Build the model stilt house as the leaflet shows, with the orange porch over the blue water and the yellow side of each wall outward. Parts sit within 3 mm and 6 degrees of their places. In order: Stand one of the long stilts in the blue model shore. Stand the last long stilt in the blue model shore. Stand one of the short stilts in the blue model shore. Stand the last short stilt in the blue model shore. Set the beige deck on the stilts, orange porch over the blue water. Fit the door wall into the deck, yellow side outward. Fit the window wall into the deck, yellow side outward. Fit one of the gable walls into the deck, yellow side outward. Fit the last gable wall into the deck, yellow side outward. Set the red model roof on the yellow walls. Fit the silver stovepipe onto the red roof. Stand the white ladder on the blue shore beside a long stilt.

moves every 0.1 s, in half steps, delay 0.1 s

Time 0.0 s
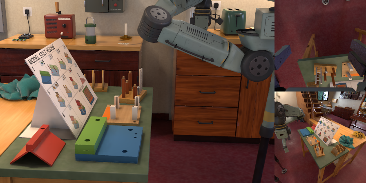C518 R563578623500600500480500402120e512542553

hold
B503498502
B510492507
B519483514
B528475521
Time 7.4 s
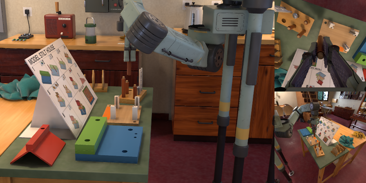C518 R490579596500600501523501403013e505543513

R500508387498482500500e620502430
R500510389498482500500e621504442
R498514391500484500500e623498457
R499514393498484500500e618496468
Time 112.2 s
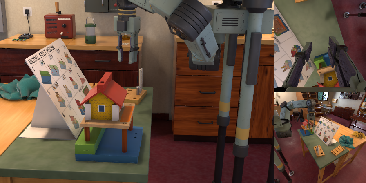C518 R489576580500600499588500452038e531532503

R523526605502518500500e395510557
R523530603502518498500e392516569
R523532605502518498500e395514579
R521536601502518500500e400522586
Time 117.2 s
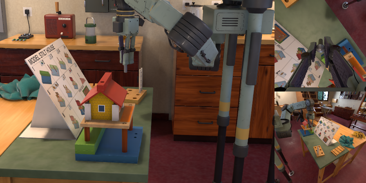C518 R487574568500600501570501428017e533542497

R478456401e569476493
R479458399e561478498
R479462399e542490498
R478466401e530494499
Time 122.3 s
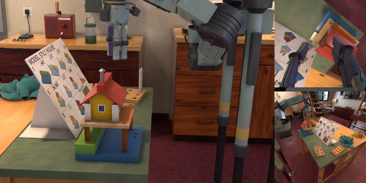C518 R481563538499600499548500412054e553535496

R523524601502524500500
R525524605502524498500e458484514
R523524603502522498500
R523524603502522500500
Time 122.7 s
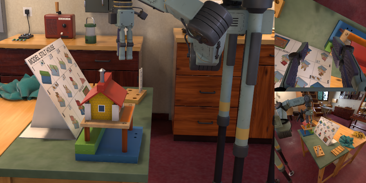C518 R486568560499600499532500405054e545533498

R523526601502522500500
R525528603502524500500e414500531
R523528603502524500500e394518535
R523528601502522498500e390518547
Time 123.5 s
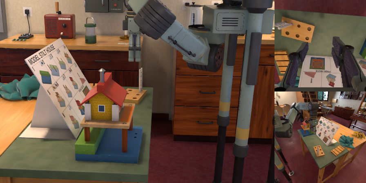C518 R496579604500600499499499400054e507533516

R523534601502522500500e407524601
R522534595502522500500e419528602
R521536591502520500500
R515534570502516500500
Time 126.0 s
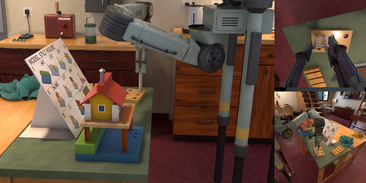C518 R504599637500600500473500404034e480541550

hold
hold
R500472500
R499448492
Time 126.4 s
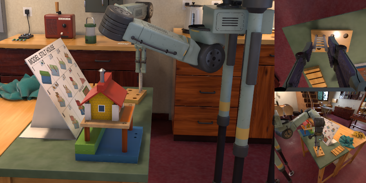C518 R504599637500600500473500404034e480541550

R499452456500498500500
R497466415500496500500
R495478393500496498500
R496486387498496498500
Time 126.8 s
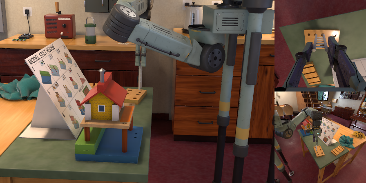C518 R503589625499600501475501403034e485540540

R496492389496496500500e566532392
R498494391496496500500e590510393
R498496387498494500500e616500392
R500496385498494500500e630504397
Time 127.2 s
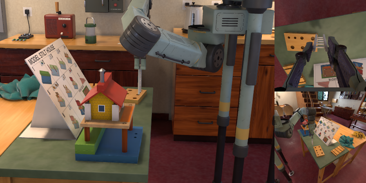C518 R503587601500600500478500402034e500547516

R500498387498496500500e642502413
R500500387498496500500e658492428
R502500388498496500500e661492447
R504500386498496500500e657500462
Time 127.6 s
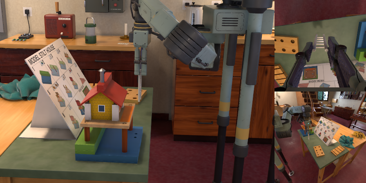C518 R503587577499600501482500402034e530547496

R506502388498496500500e653496482
R506502388498494500500e635504494
R506502388498494500500e618510503
R506504390498496500500e604512507
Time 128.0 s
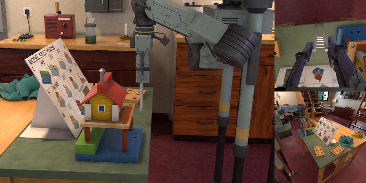C518 R504587552500600501485501401034e563548491

R506508390498496500500e582526507
R504510388498496500500e571518512
R493514393498496500500e555500514
R482518408496496502500e525502507
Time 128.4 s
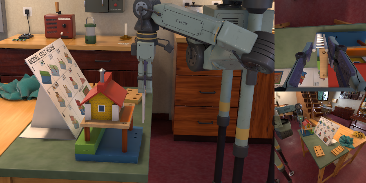C518 R505589529500600501488501401034e583553493

R470524441496496502500
R464524476
R474516495
hold
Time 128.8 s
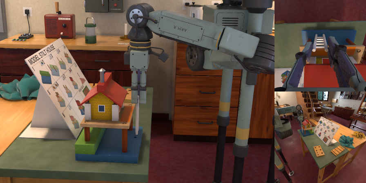C518 R499593518500600500490500400034e584554492

hold
hold
hold
R500502502
R500506502
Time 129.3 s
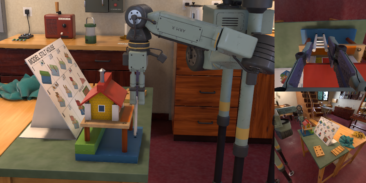C518 R499594518499600499490499400034e583554492

R500510502
R500510500
R500510500
R500510500
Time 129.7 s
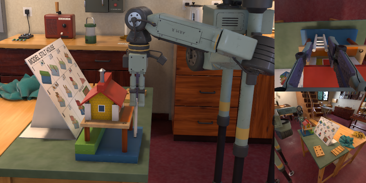C518 R499595518499600499490499401034e583555492

R500510500
R500510500
R500510500
R500510500
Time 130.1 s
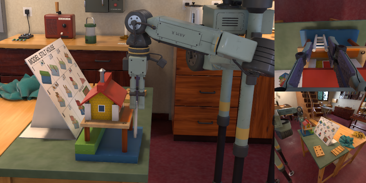C518 R499598518499600499490499400034e583556492

R500508500
R500508500
R500508500
hold
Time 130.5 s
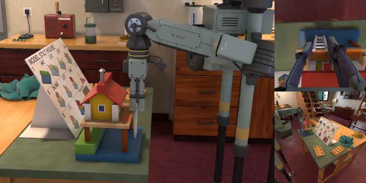C518 R499600518499600499490499400034e583557492

hold
R500500500500500500513
hold
hold
hold
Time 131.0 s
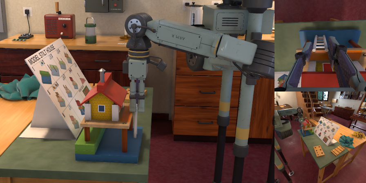C518 R499600518499600499490499400038e583557492

hold
hold
R500498500
R500482500
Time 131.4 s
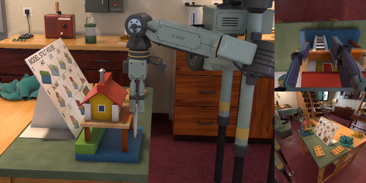C518 R499600518499600499490499400048e583557492

R504462498500500500513
R518446498
R534438498500500500522
R547440495e540478518
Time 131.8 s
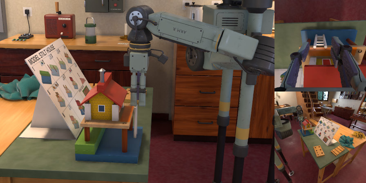C518 R500593518499600499490499400052e584554493

R551450495e544482521
R543468496
R532484497
R516496498
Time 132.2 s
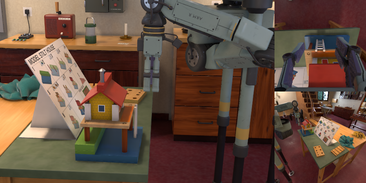C518 R510582517499600499490499401070e593551496

hold
R500500500
hold
hold
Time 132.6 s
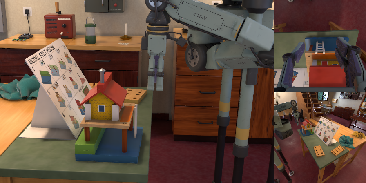C518 R512581517499600499490499401070e595552497

hold
hold
hold
hold
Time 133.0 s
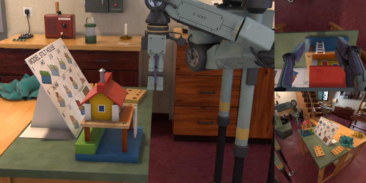C518 R512581517499600499490499401070e595552497

hold
hold
hold
hold
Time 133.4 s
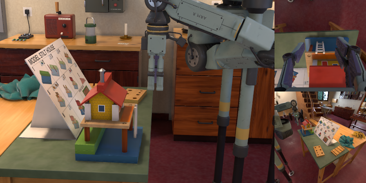C518 R512581517499600499490499401070e595552497

done
